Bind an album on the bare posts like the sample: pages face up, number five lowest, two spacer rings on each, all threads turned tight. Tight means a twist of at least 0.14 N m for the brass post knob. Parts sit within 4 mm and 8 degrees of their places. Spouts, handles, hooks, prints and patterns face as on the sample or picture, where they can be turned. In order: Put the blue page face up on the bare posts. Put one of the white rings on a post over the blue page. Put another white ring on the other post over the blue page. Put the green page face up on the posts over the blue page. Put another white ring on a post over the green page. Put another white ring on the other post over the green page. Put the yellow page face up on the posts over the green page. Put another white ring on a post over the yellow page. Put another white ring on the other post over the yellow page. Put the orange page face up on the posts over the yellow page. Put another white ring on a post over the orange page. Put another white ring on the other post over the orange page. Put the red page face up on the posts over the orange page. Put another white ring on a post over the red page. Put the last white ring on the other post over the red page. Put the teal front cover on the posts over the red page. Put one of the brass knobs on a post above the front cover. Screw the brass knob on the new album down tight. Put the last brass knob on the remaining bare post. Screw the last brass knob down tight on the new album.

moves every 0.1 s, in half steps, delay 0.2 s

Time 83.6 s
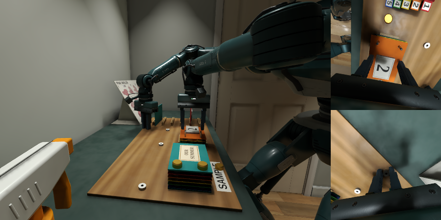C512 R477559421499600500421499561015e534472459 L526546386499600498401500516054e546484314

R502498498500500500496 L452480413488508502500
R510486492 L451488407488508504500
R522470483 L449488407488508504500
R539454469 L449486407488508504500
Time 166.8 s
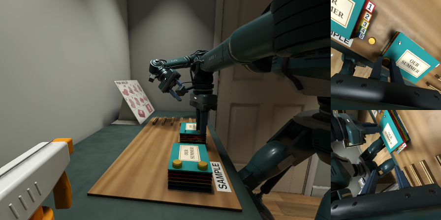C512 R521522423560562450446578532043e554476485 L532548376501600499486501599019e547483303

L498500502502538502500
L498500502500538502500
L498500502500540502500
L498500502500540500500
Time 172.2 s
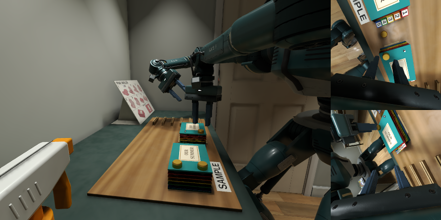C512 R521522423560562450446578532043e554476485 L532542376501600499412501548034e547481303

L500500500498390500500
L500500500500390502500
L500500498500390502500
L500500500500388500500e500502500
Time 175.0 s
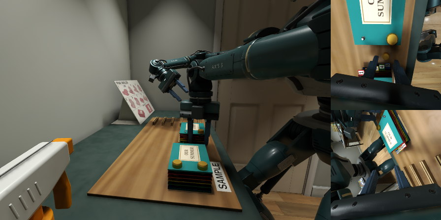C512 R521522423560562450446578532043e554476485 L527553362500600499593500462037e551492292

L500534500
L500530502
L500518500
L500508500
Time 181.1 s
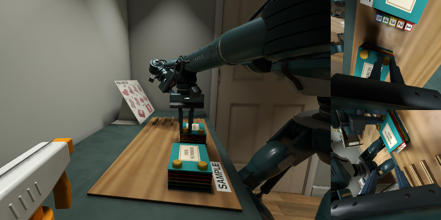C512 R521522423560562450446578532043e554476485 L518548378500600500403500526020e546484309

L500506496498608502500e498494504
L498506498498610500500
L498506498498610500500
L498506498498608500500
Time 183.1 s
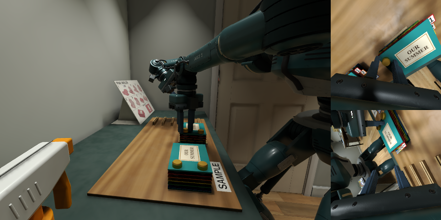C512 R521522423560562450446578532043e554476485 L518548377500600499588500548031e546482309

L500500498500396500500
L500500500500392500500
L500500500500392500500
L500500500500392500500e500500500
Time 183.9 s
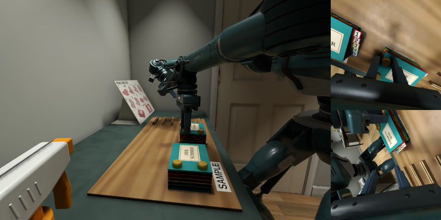C512 R521522423560562450446578532043e554475485 L518548378500600499469501595031e546483309

L500498500500392500500
L500500500502392500500e500500498
L500502500502392500500
L500500500500392500500
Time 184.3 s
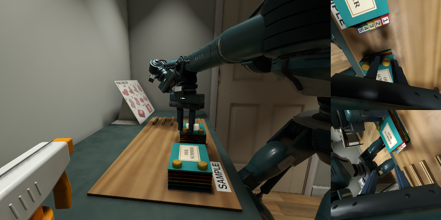C512 R521522423560562450446578532043e554476485 L518548378500600499411500545031e546483309

L500500500500392500500
L500500500500392500500
L500500500500390500500e500502502
L500500500500390500500
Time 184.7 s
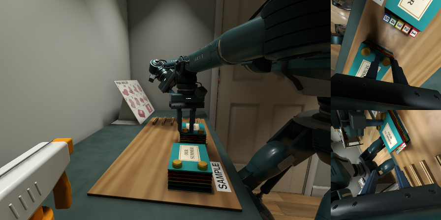C512 R521522423560562450446578532043e554476485 L518548378500600499405499468031e546485309

L500500500502392500500
L500500500502392500500e500504500
L500500500500392500500
L500500500500392500500
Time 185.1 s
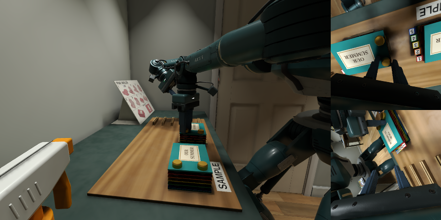C512 R521522423560562450446578532043e554476485 L518548378500600500457500410031e547486308

L500500500500392500500
L500500498500392500500e502506496
L500500500502392500500
L500500500502392500500
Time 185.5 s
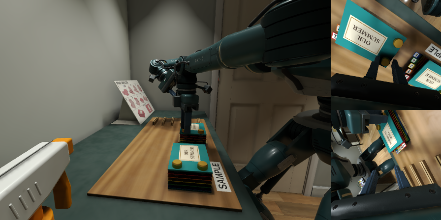C512 R521522423560562450446578532043e554475485 L518548378500600499534499406031e547487309

L500500500500390500500e500504502
L500500500500392500500
L500500500500392500500
L500500500500398500500
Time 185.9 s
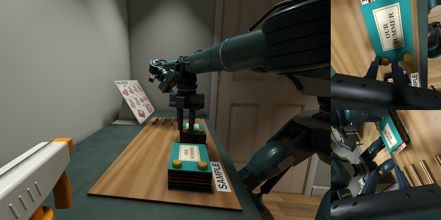C512 R521522423560562450446578532043e554476485 L518548378500600499591500458031e547489308

L500500500500436500500
L500500500500476500500
hold
L500500500500500500484
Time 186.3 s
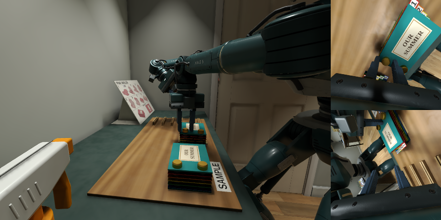C512 R521522423560562450446578532043e554476485 L518548378500600499599500515031e547491309

hold
hold
hold
L500500500500508500500
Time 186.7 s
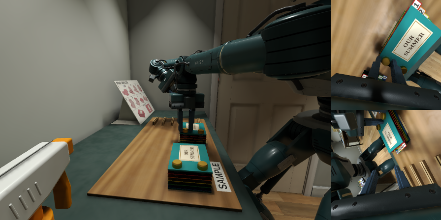C512 R521522423560562450446578532043e554476485 L518548378500600499599500516021e547491309

L500500500500544500493e498490500
L500500500500584500504
L500500500500604500500
L500500500500608500500
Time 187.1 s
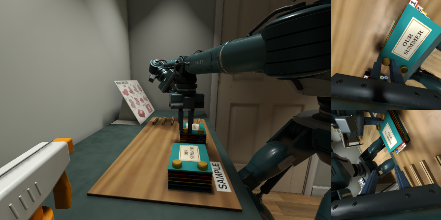C512 R521522423560562450446578532043e554475485 L518548378500600499600500494020e547489308

L500500500500610500500e498486498
L502500500500610500500
L502500500500608500500
L502500500500608500500
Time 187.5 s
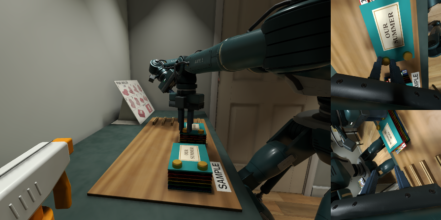C512 R521522423560562450446578532043e554476485 L518548378500600500566500425020e547487308

L502500500498610500500e498492504
L502502500498608500500
L500502500498608500500
L500500500498608500500e500490498
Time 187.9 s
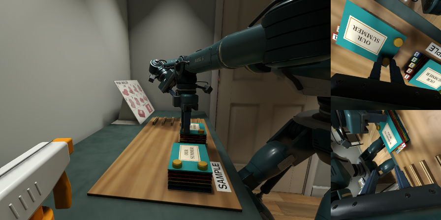C512 R521522423560562450446578532043e554476485 L518548378500600499493499400020e547486308

L500500498498610500500
L500500498498610500500
L500500498498608500500e498490504
L500500500498608500500
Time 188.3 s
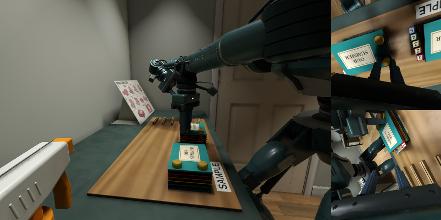C512 R521522423560562450446578532043e554476485 L518548378500600500423500436020e546485308

L500500500500608500500
L500500498500608500500
L500500498500608500500e498492502
L500500500498608500500
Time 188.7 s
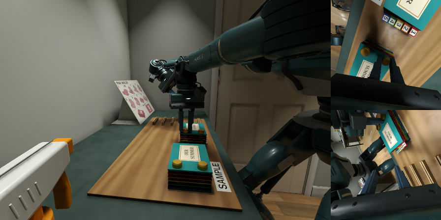C512 R521522423560562450446578532043e554476485 L518548378500600500400500509020e546484309

L500500500498610500500
L498500500500610500500
L498500500500608500500e500492498
L498502500500608500500
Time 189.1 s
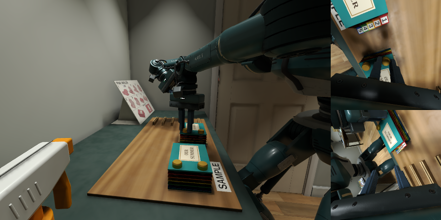C512 R521522423560562450446578532043e554476485 L519548378500600499437501577020e546483309

L498502500500608502500
L500502500500610500500
L500502500500610500500e500492498
L500502500500608500500
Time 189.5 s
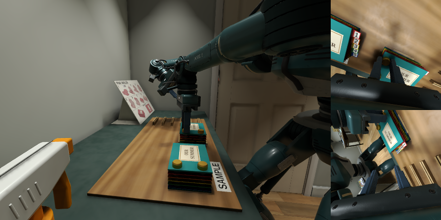C512 R521522423560562450446578532043e554476485 L518548377500600499511501599020e546482309

L500502502500608500500
L500502502500602500500
L500502502500564500500
L500502502500524500500
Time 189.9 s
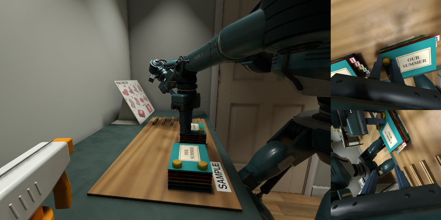C512 R521522423560562450446578532043e554476485 L518548377500600499578500562020e546481309

hold
hold
L500502502500500500510
hold
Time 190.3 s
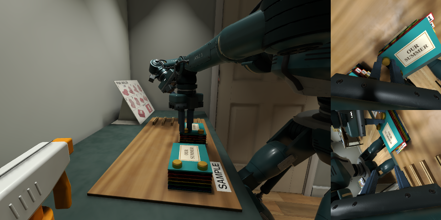C512 R521522423560562450446578532043e554476485 L518548377500600499589500546020e546482309

hold
hold
L500498500500492500500
L500498500500456500500
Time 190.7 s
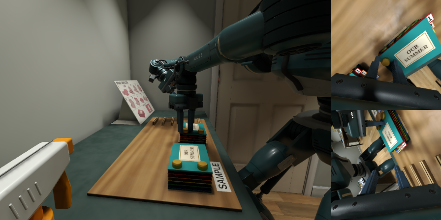C512 R521522423560562450446578532043e554476485 L518548377500600499589500546030e546482309

L500500500502416500500e500496496
L500502500502394500500
L500500500500392500500
L500500500500392500500
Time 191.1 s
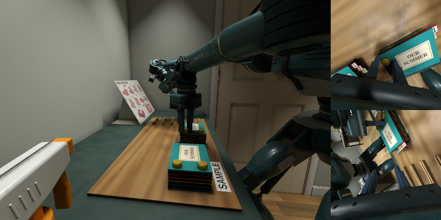C512 R521522423560562450446578532043e554476485 L518548377500600500564500577030e546481309

L500500500500390500500e500500500
L500500500500390500500
L500498500500392500500
L502500500500392500500
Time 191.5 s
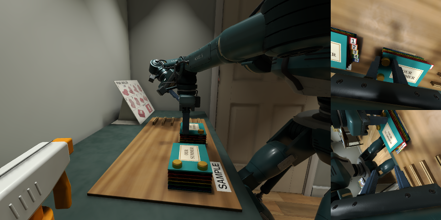C512 R521522423560562450446578532043e554475485 L518548377500600500489500599030e546482309

L500500500500392500500e500500500
L500500500500392500500
L500498500500390500500
L500500500500392500500
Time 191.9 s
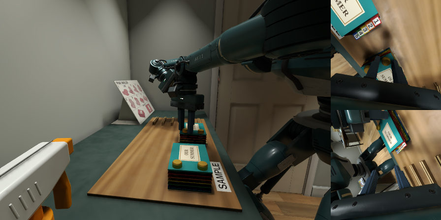C512 R521522423560562450446578532043e554476485 L518548377500600499422500562030e546483309

L500500500500392500500e500502502
L500500500500392500500
L500500500500390500500
L500502500500392500500e500502502
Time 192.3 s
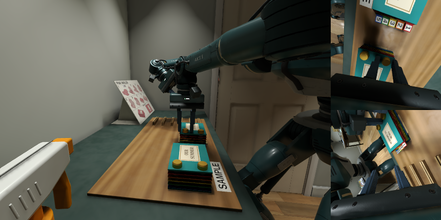C512 R521522423560562450446578532043e554475485 L518548378500600499401500488030e546484309

L500500500502392500500
L500498500502392500500
L500500500500392500500
L500500500500390500500e500502502
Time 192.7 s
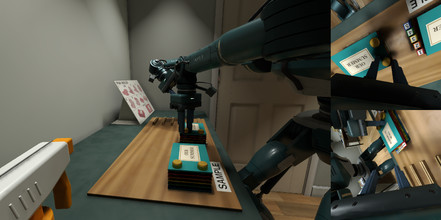C512 R521522423560562450446578532043e554476485 L518548378500600499439500420030e547485308

L500500500500390500500
L500500498500392500500
L500500500500392500500
L500500500502392500500e500504498
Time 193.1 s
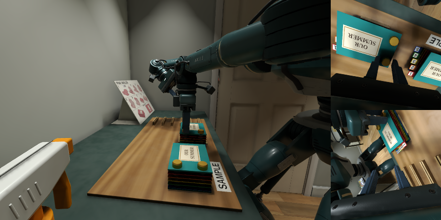C512 R521522423560562450446578532043e554475485 L518548377500600499515499401030e547487309

L500500500502392500500
L500500500500390500500
L500500500500390500500
L500500500500392500500e502506498
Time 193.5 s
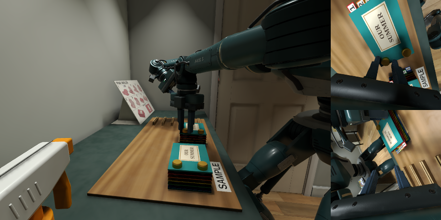C512 R521522423560562450446578532043e554476485 L518548377500600500581500441030e547488308

L500500500500400500500
L500500500500436500500
L500500500500476500500
hold
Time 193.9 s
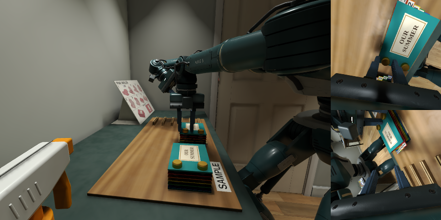C512 R521522423560562450446578532043e554475485 L518548378500600499599500511030e547490309

L500498500500500500484
L500500500
hold
hold
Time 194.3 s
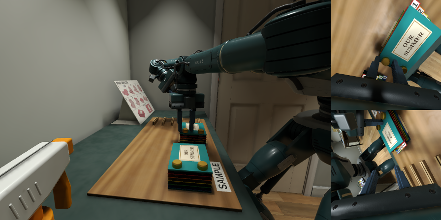C512 R521522423560562450446578532043e554476485 L518548378500600499599500516023e547490308

L500500500500508500500
L500500500500544500493
L500500500500584500504
L500500500500604500500e498488498
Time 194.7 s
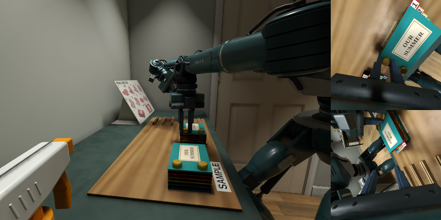C512 R521522423560562450446578532043e554476485 L518548378500600499600500510020e547490308

L500500500500608500500
L500500500500608500500
L500500500500608500500e498490502
L500500500500608500500
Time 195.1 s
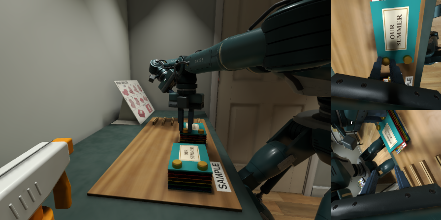C512 R521522423560562450446578532043e554476485 L518548377500600499580499439020e547488308

L500500500500608500500
L500502500500610500500
L500502500500610500500e498488502
L500502500500610500500
